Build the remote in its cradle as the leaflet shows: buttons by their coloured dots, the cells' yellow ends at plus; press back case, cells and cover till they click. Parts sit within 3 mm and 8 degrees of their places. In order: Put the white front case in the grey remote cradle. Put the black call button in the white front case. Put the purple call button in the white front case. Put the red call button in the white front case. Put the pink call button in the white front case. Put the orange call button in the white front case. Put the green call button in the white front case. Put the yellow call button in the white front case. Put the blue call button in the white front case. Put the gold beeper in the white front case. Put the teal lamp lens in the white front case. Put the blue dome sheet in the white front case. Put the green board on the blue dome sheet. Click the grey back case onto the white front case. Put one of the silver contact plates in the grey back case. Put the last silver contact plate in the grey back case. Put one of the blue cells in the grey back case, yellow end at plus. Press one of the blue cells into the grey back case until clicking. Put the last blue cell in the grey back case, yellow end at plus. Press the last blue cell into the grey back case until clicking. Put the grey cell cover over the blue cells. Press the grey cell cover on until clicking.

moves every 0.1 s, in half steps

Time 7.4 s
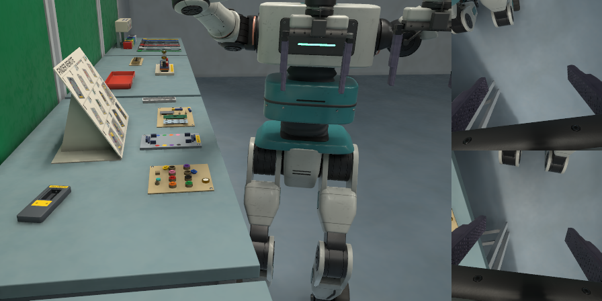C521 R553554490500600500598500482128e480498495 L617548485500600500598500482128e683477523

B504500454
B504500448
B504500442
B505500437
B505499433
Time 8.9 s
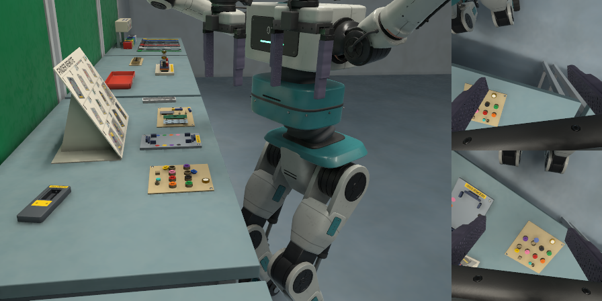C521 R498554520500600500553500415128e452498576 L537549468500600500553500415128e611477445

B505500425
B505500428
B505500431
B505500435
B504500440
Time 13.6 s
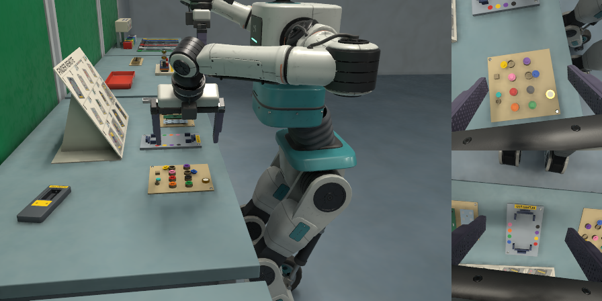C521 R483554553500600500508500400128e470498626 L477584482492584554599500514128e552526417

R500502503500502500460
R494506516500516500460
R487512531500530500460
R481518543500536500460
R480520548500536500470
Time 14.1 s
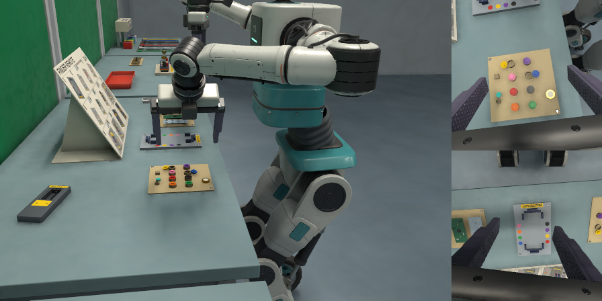C521 R481556559500600500488500401078e471500633 L478584482492584554599500514128e552526417

R479520551500536500500
R479520551500538500500
R479520551500536500500
R479518551502536499500
R477518550502536499500e522508548
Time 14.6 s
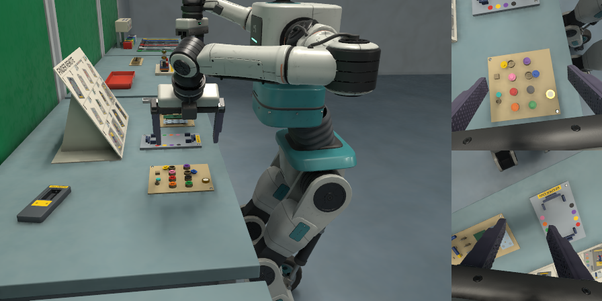C521 R475562573500600500454500411066e475504648 L478584482492584554599500514128e552526417

R477520550500536500500
R478520552501536502500
R478520552501536502500
R477520550500536500500
R477518550500536500500
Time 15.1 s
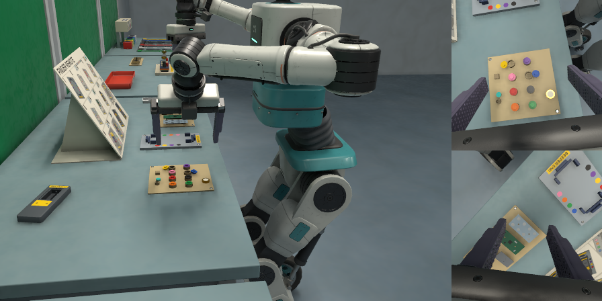C521 R468567587500600499427500432066e482508661 L477584482492584554599500514128e552526417

R478520552502536499500
R478520552502536499500
R475518552501536502500
R476520553501536502500e531510534
R478520552500536500500e531508530
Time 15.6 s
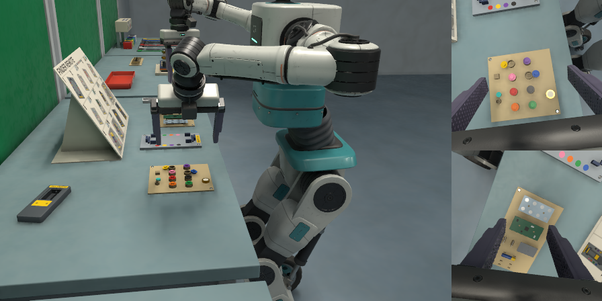C521 R462573602500600500408500462066e490512671 L477584482492584554599500514128e552526417

R478518552500536500500
R476520553501536502500
R476520553500536500500
R476520553500536500500
R476520553502536499500
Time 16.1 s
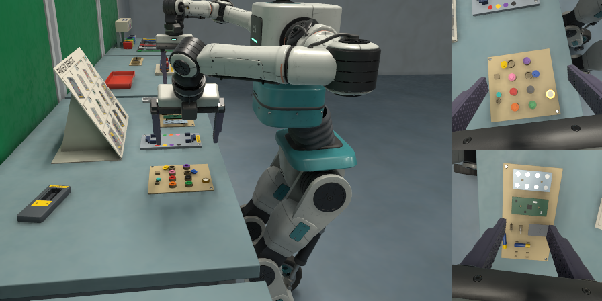C521 R455578617500600499400500496066e498516679 L478584482492584554599500514128e552526417

R476520553503536500500
R474518554501536502500
R476518556500536500500
R477520555500536500500
R476520553501536502500
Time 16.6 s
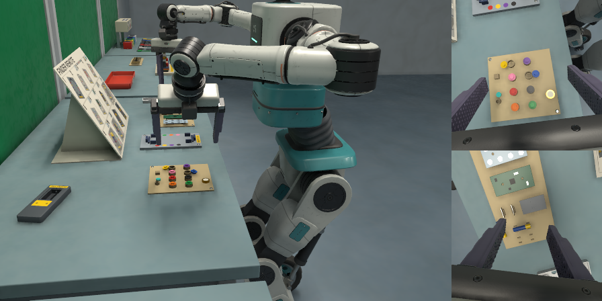C521 R448584632501600500405501531066e504520683 L477584482492584554599500514128e552526417

R476520556501536502500
R476520556500536500500
R477520555500536500500
R477518555501536502500e511498505
R477518558501538502500
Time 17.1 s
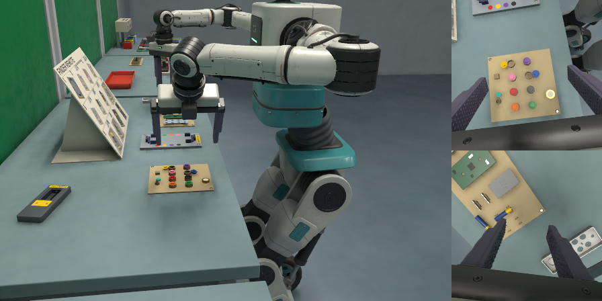C521 R442590647500600500422500562066e507521685 L477584482492584554599500514128e552526417

R477518558500538500500
R478522556500536500500
R477520555501534502500
R477518555501536502500
R478520556500536500500
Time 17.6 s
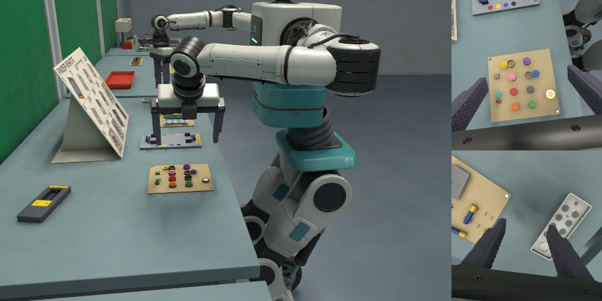C521 R436594662500600499445501584066e508523685 L477584482492584554599500514128e552526417

R478520556502536499500
R477524555503536500500
R479528551501534502500
R486532536501526502500
R493534522501516502500
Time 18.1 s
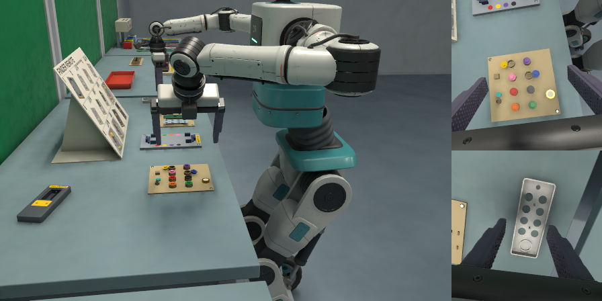C521 R430602677500600500478500598066e504525683 L477584482492584554599500514128e552526417

R497522509
R500506503500502500500
hold
hold
R497512500
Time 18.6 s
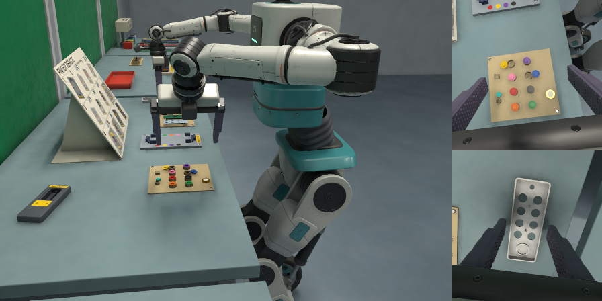C521 R430605678500600500482500598066e504526683 L478584482492584554599500514128e552526417

R497522500
R499522498
R499514498
R500508500
R500504500
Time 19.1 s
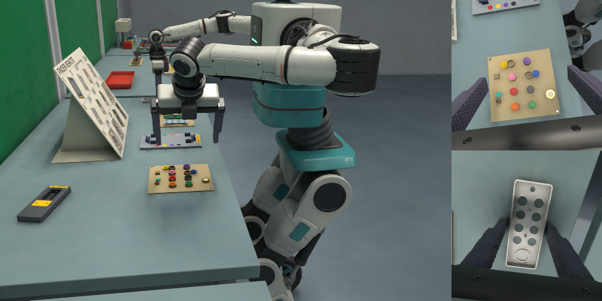C521 R430610678500600500482500598066e503527682 L477584482492584554599500514128e552526417

R500502500
R500500500500500500485
R500500500
hold
hold
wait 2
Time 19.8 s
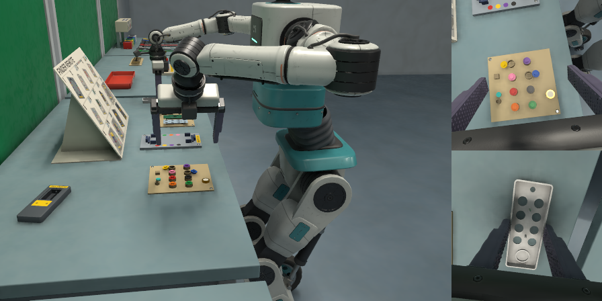C521 R429610678500600500482500598053e503527682 L477584482492584554599500514128e552526417

R500480500500500500497
R503460493
R508456463 L500500500
R514466429e507484503
R519482409500502500500e503486500
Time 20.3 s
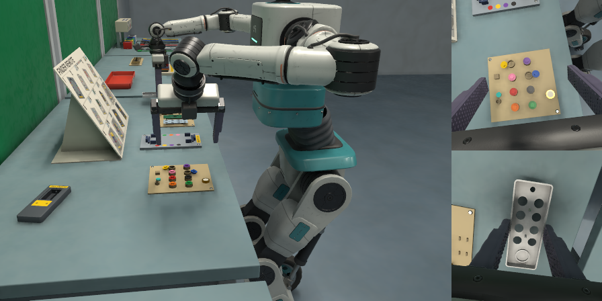C521 R431602670500600500481500598053e505525683 L477584482492584554599500514128e552526417

R522494399
R524498395
R523498396
R523500396499502498500
R522500395
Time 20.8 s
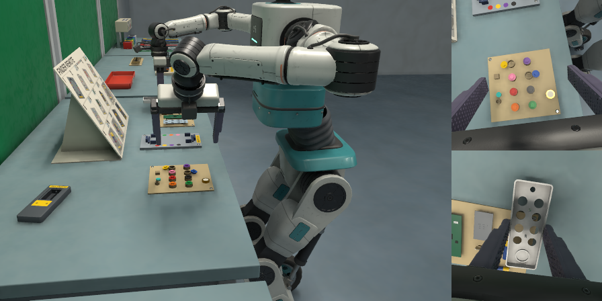C521 R438601642500600500483500599053e501524681 L477584482492584554599500514128e552526417

R522498395e463492475
R523498396e459490470
R523498396e456492465
R523498396500502500500
R522498395
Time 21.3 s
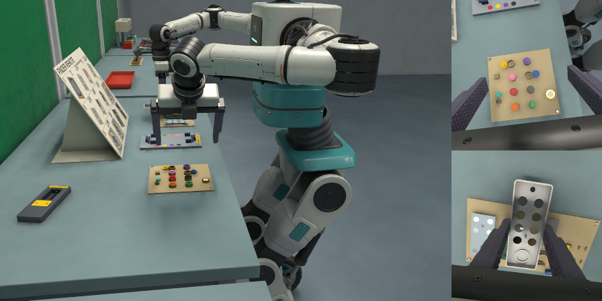C521 R444600612500600501484499599053e489522671 L477584482492584554599500514128e552526417

R522500395
R523498396497502500500
R523498396e453496436
R523498396e453492426
R522498395
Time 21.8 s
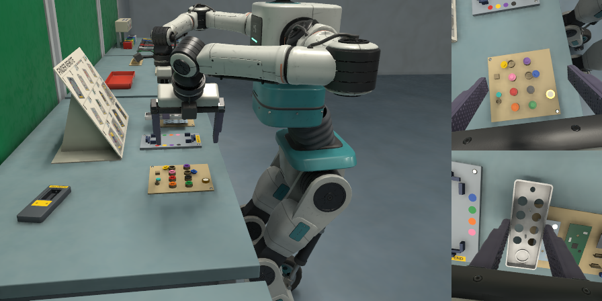C521 R450600583500600500485500599053e474521653 L477584482492584554599500514128e552526417

R523500396
R523500396498502501500
R522500399
R521502407
R515514434
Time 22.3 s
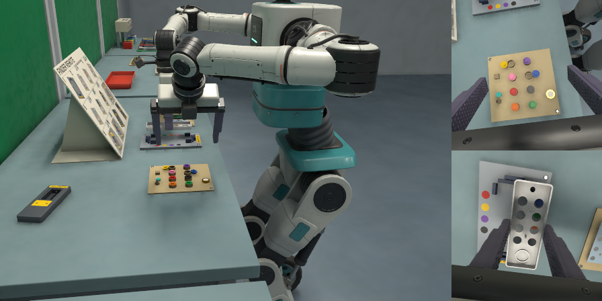C521 R457600555500600500486500599053e466522629 L477584482492584554599500514128e552526417

R507522461
R501516484
R500506497
hold
hold
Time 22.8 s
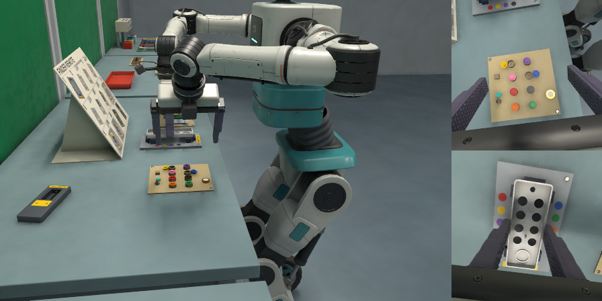C521 R458603550500600500486500599053e465524624 L477584482492584554599500514128e552526417

R501504502
R501510502
R501514502
R500514500
R500508500
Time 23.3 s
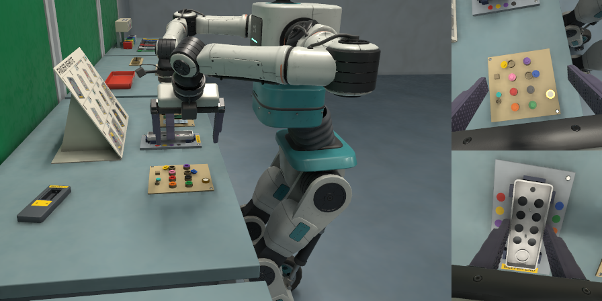C521 R458606550500600500486500599053e465525624 L477584482492584554599500514128e552526417

R500504500500500500511
R500502500
hold
hold
hold
hold
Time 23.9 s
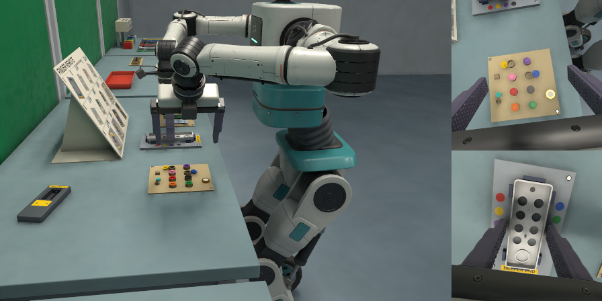C521 R458606550500600500486500599064e465525624 L477584482492584554599500514128e552526417

R498480501 L500520500500500500460
R499462508500496500500 L500542500499500498460
R499462537500486500500 L501560502499500498460
R496470568502474499534 L500572503
R495480587502468499500e521480583 L500562503500500500460
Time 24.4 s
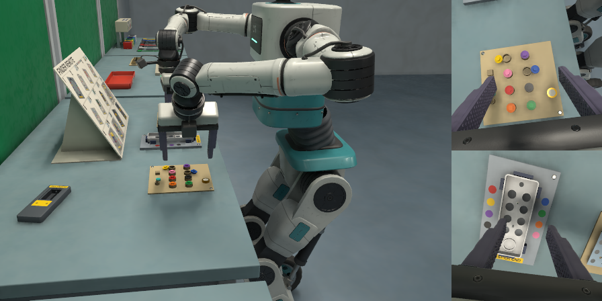C521 R458599558500600500476500597064e466521632 L477596483493584554599499513089e551529417

R493490595500468500500 L500544500498500501460
R493494598500468500500 L500524497498498501460
R494494599502468499500 L500506500500498500470
R495494598502470499500 L500500500500500500500
R495494598502470499500
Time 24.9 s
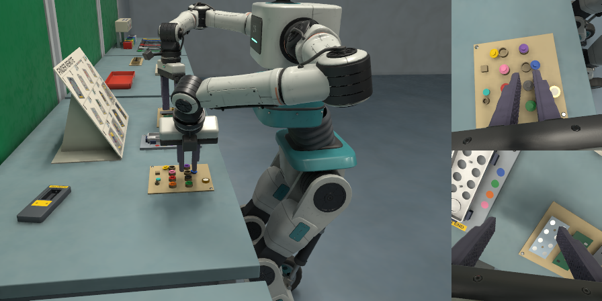C521 R456596585500600499447500585098e477520657 L477602483493584554599500514020e550530417

R495492598502468499500
R494492597502468499500
R495494594502468499500e560500561
R497494587500470500500e557500550
R498496567500478500500e544502535
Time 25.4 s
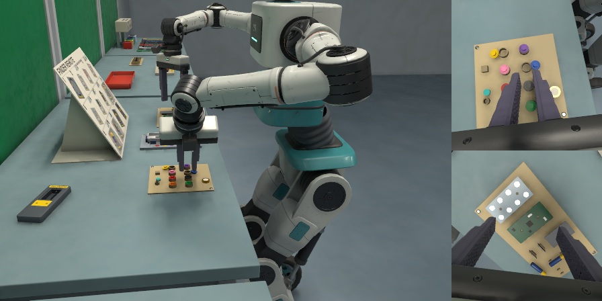C521 R454594612500600499425501566098e494521676 L477602483493584554599500514020e550530417

R498498546503486500500e530498523
R497498524e514498510
R499498506
R500500500500500500500
hold
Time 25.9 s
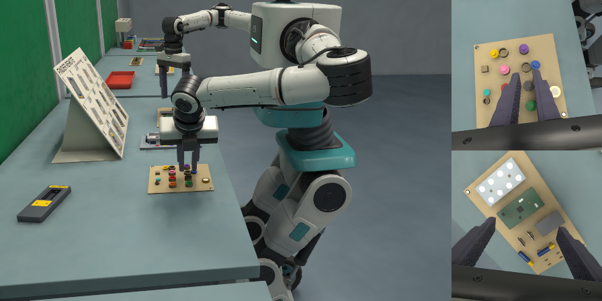C521 R454594618500600500420500561098e498521679 L477602483493584554599500514020e550530417

hold
L500508500500500500495
L501516502
L498518501
L498514501
